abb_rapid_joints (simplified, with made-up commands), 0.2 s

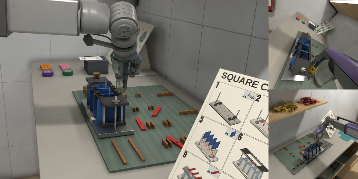R joints 15 87 125 36 -78 -79, 682 -52 961, 1 -1 -100, 52 86 0, 20, tips 14 29 122, 23 63 122, 6 64 123, -8 29 64, -17 31 56. Torso joints 690. Base. Camera 343 -800 1229, 43 84 -32, 90 -44 4
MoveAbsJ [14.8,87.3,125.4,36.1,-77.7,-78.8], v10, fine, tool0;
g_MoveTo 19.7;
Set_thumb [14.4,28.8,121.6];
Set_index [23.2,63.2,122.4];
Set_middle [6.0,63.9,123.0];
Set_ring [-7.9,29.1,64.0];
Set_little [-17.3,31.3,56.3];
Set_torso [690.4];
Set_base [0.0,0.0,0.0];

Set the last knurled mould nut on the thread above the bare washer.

MoveAbsJ [14.6,87.0,122.5,36.4,-79.8,-81.3], v80, fine, tool0;
g_MoveTo 4.9;
Set_thumb [15.3,43.0,117.4];
Set_index [23.0,56.4,120.9];
Set_middle [5.8,57.0,120.3];
Set_ring [-8.6,28.5,63.9];
Set_little [-16.8,31.3,56.7];
Set_base [0.0,-0.1,0.0];
